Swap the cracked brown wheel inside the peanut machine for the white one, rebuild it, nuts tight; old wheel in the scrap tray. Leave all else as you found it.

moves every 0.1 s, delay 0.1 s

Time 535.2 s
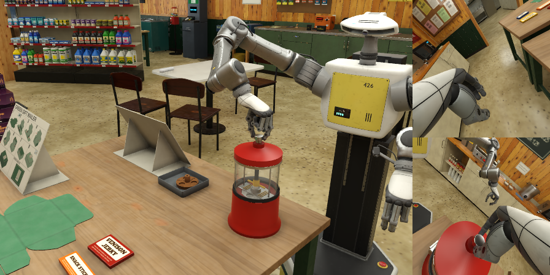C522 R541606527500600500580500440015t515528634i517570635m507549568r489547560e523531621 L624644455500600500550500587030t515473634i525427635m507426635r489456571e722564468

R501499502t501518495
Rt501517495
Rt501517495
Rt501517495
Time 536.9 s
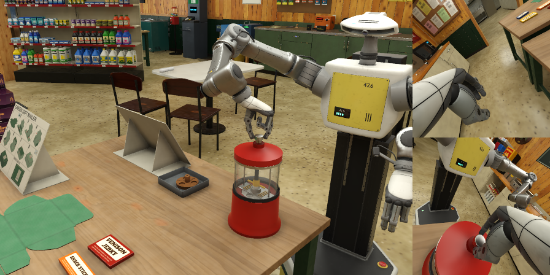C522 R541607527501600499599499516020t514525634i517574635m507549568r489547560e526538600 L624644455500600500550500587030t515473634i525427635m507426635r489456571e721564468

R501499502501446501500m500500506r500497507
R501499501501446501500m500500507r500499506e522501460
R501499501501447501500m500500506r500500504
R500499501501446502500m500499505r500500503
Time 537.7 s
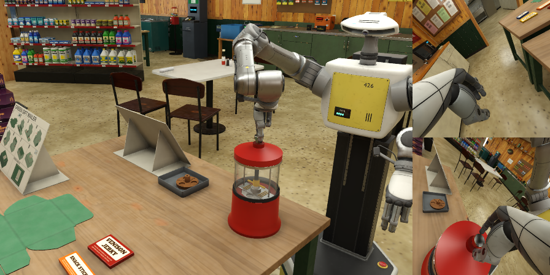C522 R541607527501600500489500599024t514523634i516578635m507547580r489544571e540531582 L624644455500600500550500587030t515473634i525427635m507426635r489456571e722564468

R500498501500446501500
R499499501500446501500
R499499501499446501500e498483521
R500498502499447501500
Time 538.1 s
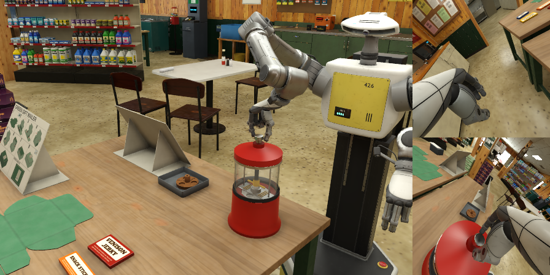C522 R541607527500600501423500564024t514523634i517578635m507547580r489544571e541522588 L624644455500600500550500587030t515473634i525427635m507426635r489456571e722564468

R501498502499447500500
R500498501500446500500
R500499501500446500500
R500499501499446500500
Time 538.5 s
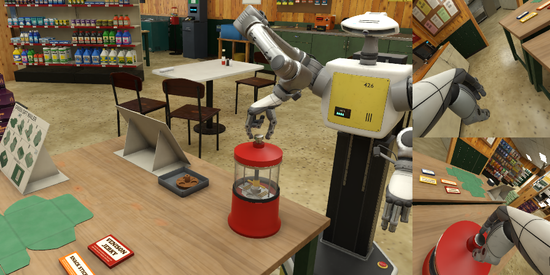C522 R541607527500600501400500494024t514523634i517578635m507547580r489544571e535520603 L624644455500600500550500587030t515473634i525427635m507426635r489456571e722564468

R500499502499446500500
R500498502499446499500
R500499502499446499500e477523549
R500498502498451499500
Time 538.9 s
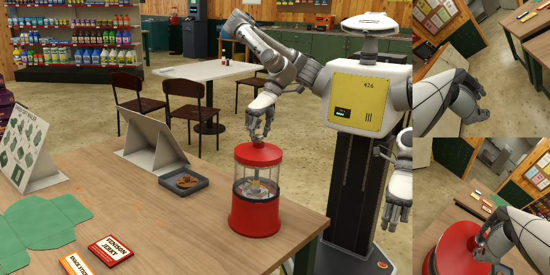C522 R541607527500600502432501427024t514523634i517578635m507547580r489544571e526526623 L624644455500600500550500587030t515473634i525427635m507426635r489456571e722564468

R499498501498470499500
R499498501498489499500
R501499500
hold
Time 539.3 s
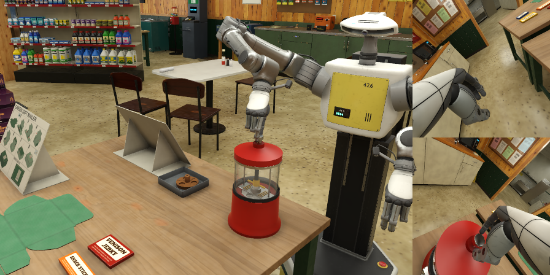C522 R541606527500600500462500407024t514523634i517578635m507547580r489544571e523530630 L624644455500600500550500587030t515473634i525427635m507426635r489456571e722564468

hold
hold
Rt501503500i500496500
Rt501504500i500495500
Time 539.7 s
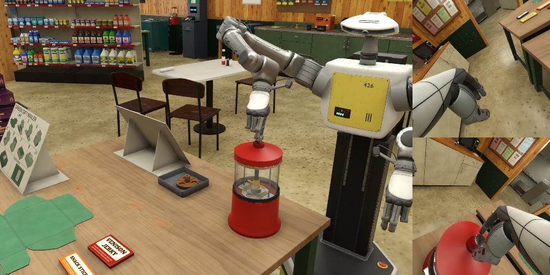C522 R541606527500600500462500407024t514523634i517578635m507547580r489544571e523531630 L624644455500600500550500587030t515473634i525427635m507426635r489456571e722564468

Rt501504500i500495500
Rt501504500i500495500
Ri500496500
Rt501503500i500499500
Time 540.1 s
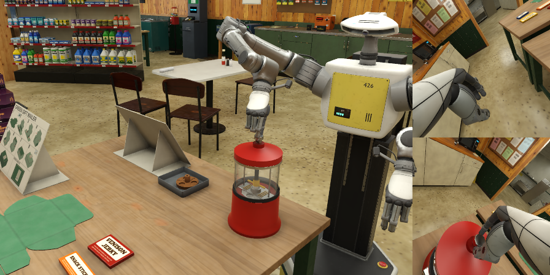C522 R541606527500600500462500407016t515528634i517573636m507547580r489544571e523531630 L624644455500600500550500587030t515473634i525427635m507426635r489456571e722564468

Rt500499500i500498499
Rt500506499i500492498m500500499r500500499
Rt501512497i502485496m500500496r500500497
Rt501517496i502482495
R501499502500513500500t501516496m500500497r500500497
R501499502500533500500t501516496i502483495m500500497r500500497
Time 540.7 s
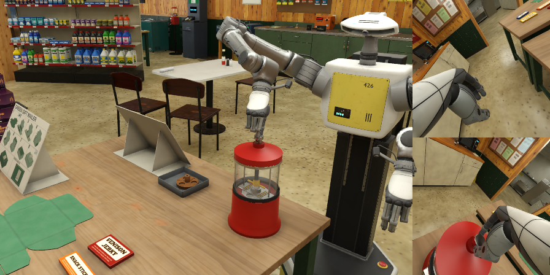C522 R541606527500600500457500410013t515530634i516571635m507548577r489544568e523530629 L624644455500600500550500587030t515473634i525427635m507426635r489456571e722564468

R501499501500548500500t501515496m500500497r500500497e520476457
R501499501500554501500t501515496m500500497r500500497
R501499501501555501500t501515496m500500497r500501497
R501499502501554501500t501515496m500500497r500501497
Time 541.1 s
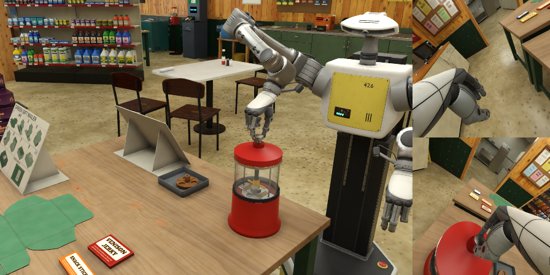C522 R541607527501600499408501460014t515530634i516571635m507548573r489544564e531522612 L624644455500600500550500587030t515473634i525427635m507426635r489456571e722564468

R501499502501554501500t501515496i503482495m500500497r500501497e524496447
R501499502501554501500t500515496m500500497
R501499502501554501500t501515496m500500497r500501498
R501500502501555501500t500515496m500501498
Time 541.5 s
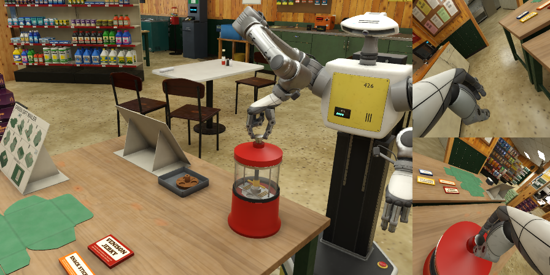C522 R541606527500600499406500534014t515530634i517571635m507548569r489545561e539522593 L624644455500600500550500587030t515473634i525427635m507426635r489456571e722564468

R501500502501555500500t500515496r500502499e510516466
R501500502500554500500t500515496
R501500502500554500500t500515496
R501500502500553500500t500515496
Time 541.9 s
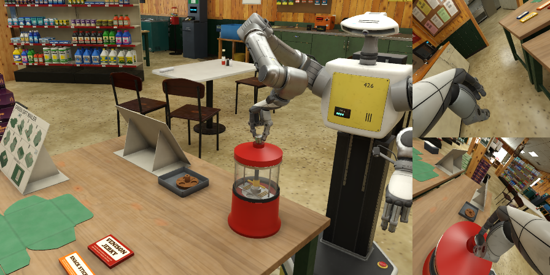C522 R541607527499600500457500590014t515530634i517571635m507549568r489547560e541528583 L624644455500600500550500587030t515473634i525427635m507426635r489456571e722564468

R501500502500553499500t500515496
R501500502500554499500t500515496e490520498
R501500502500554499500t500515496
R501500502499554500500t500516496i502483495
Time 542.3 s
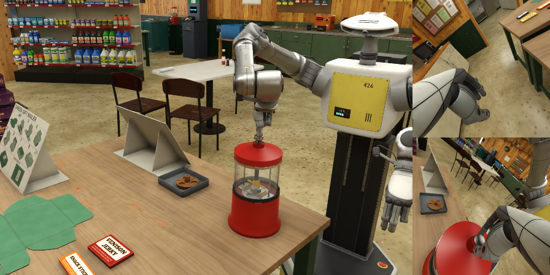C522 R541607527500600501531499595014t515529634i517570635m507549568r489547560e537535582 L624644455500600500550500587030t515473634i525427635m507426635r489456571e722564468

R501500502499553500500t500516496
R501500502499553499500t501516496e481506525
R501500501499554499500t500516495i502484495
R501500501499554499500t500516495
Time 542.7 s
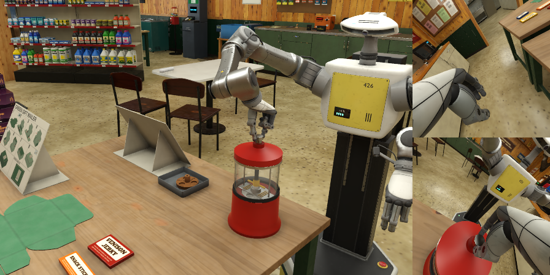C522 R541607527499600501588500547015t515528634i517570635m507549568r489547560e529537593 L624644455500600500550500587030t515473634i525427635m507426635r489456571e722564468

R500500502499554499500t501517495i502485495
R500500502499553500500t501518495e487491545
R500500501499553500500t501518495
R500500502499554500500t501517496e492492548
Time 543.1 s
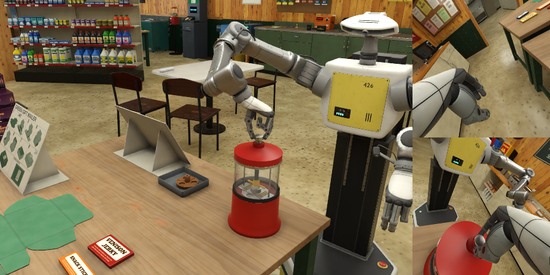C522 R541607527500600502596501473015t515528634i516569635m507549568r489547560e524533612 L624644455500600500550500587030t515473634i525427635m507426635r489456571e722564468

R500499502498541500500t501517496
R501499502498520500500t501517496
Rt501517495i503484495
Rt501517495
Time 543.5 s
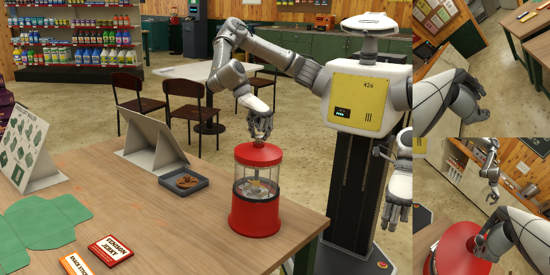C522 R541607527500600501580500439015t515529634i516570635m507549568r489547560e523531621 L624644455500600500550500587030t515473634i525427635m507426635r489456571e722564468

Rt501517495
Rt500517495
Rt500512497i501489497
R501500502500497500500t500503499i500497499
R501500502500491500500t500499500i500501500
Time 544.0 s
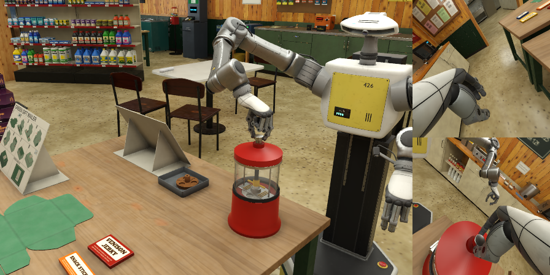C522 R541607527500600500580500440015t515528634i516571635m507549568r489547560e523532622 L624644455500600500550500587030t515473634i525427635m507426635r489456571e722564468

R501500502500474500500
R500500501500457500500t500499500i501500500
R500500500500448500500i501501500
R500500500501446500500t499497500i500503500
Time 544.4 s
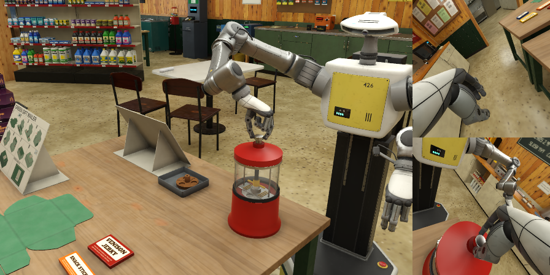C522 R541607528501600499599499488018t515527634i517572635m507549568r489547560e523537610 L624644455500600500550500587030t515473634i525427635m507426635r489456571e722564468

R501499501501446501500t499496500i500504500
R502498501501446501500e519507449
R501499501501446501500t500499500i500503500m500499505r500498505
R501499501501446501500m500499506r500497507
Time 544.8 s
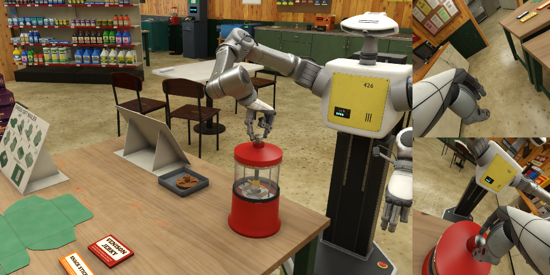C522 R541607528501600499580500560023t514523634i517577635m507548569r489546561e529540592 L624644455500600500550500587030t515473634i525427635m507426635r489456571e722564468

R500499501501446501500i499501500m499500506r500497508e522497466
R500499501501447501500m499500506r500499506
R501498501501446502500m500499506
R501499501501446502500m500499504r500500502e523478486
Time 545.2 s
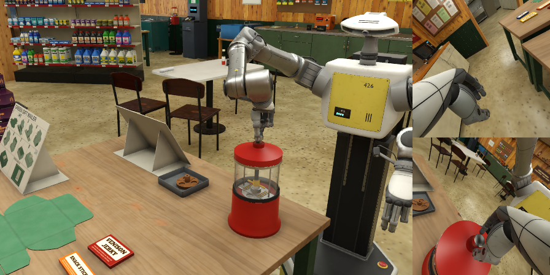C522 R541607527501600499517500598023t514524634i516578635m507547578r489544570e536537583 L624644455500600500550500587030t515473634i525427635m507426635r489456571e722564468

R500498501501446501500m500500502
R500498501501446501500m500500501r500500501e515475501
R499498502500446501500r500500501
R499498502500446501500
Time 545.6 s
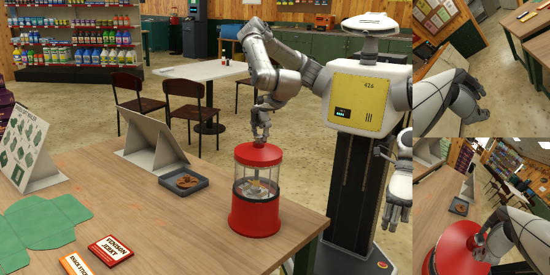C522 R541607527500600500445500583023t514524634i516578635m507547580r489544571e541526584 L624644455500600500550500587030t515473634i525427635m507426635r489456571e722564468

R499499501500446501500
R500499501500446500500
R500498501499447500500
R500498501499447500500
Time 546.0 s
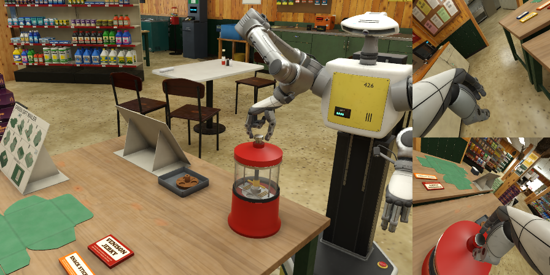C522 R541607527500600501403500522023t514524634i516578635m507547580r489544571e538521595 L624644455500600500550500587030t515473634i525427635m507426635r489456571e722564468

R500498502499446500500
R500499502499446500500
R500499502499446500500
R500499502499446500500e478517550
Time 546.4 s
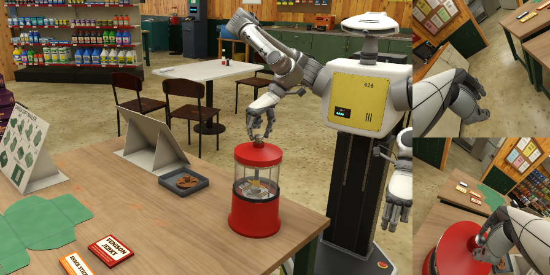C522 R541607527500600501410500457023t514524634i516578635m507547580r489544571e531522609 L624644455500600500550500587030t515473634i525427635m507426635r489456571e722564468

R500499502499446499500
R500499502499451499500
R499498501498470499500
R499499501498488499500
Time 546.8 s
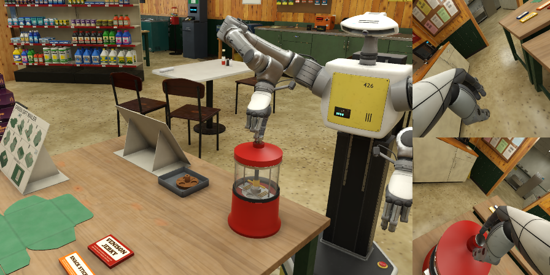C522 R541607527499600501461500408023t514524634i516578635m507547580r489544571e522531629 L624644455500600500550500587030t515473634i525427635m507426635r489456571e722564468

hold
R501499500
Rt500501500i500498500
Rt501504500i500495500
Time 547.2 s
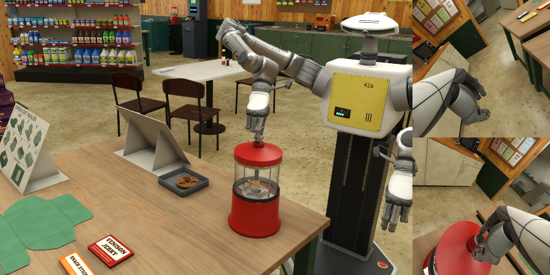C522 R541607527500600500463500407022t514524634i516578635m507547580r489544571e522532630 L624644455500600500550500587030t515473634i525427635m507426635r489456571e722564468

hold
Ri500495500
Rt500503500i500495500
hold
Rt500503501i500500499
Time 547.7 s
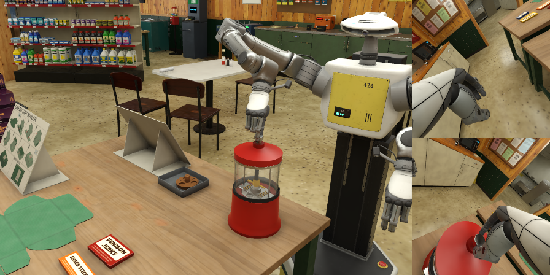C522 R541607527500600499463500407015t515528634i516573635m507547580r489544571e522532630 L624644455500600500550500587030t515473634i525427635m507426635r489456571e722564468

Rt500503499i501494498
Rt501510498i502488497m500500497r500500497
Rt501516495i502482495
R501499501500505500500t501515496m500500496r500500497
R502499501500524500500t501516496i502483495m500500497r500500497e509485479
R503499501500543500500t501516496m500500497r500500497
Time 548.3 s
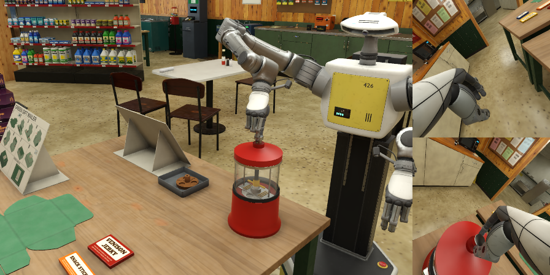C522 R541607527500600499457500409013t515529634i516571635m507547576r489544568e523530628 L624644455500600500550500587030t515473634i525427635m507426635r489456571e722564468

R503499500500552500500t501515496m500500497r500500497e522476451
R502499500501554500500t501515496m500500497r500500497
R502499501501554501500t501515496m500500497r500501497
R502499501501555501500t501515496m500500497r500501497
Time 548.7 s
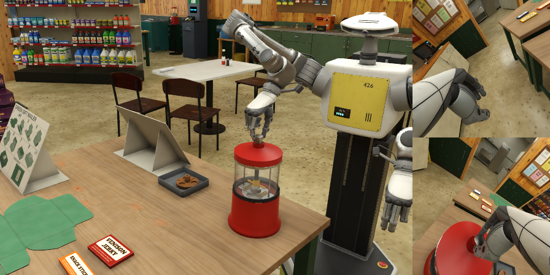C522 R541607527502600499413501452013t515530634i516571635m507547573r489544565e529523614 L624644455500600500550500587030t515473634i525427635m507426635r489456571e721564468

R502499501501554501500t501515496m500500497e523499449
R502499501501554501500t501515496i503482495m500501497r500501498
R502499501501554501500t501515496
R502499501500554500500t501515496m500501499r499501499
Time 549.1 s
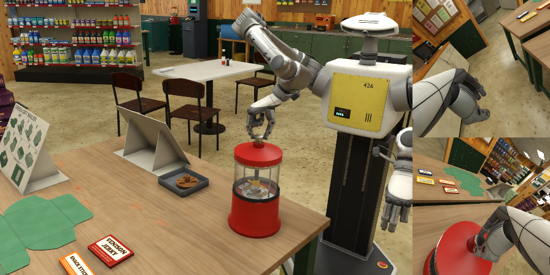C522 R541607527500600499406500535013t515530634i516571635m507548569r489545561e539523591 L624644455500600500550500587030t515473634i525427635m507426635r489456571e722564468

R501499501500554500500t501515496r499501499e507518470
R501500501500554500500t500514496
R502500501500554499500t500515496
R502500502500554499500t500515496
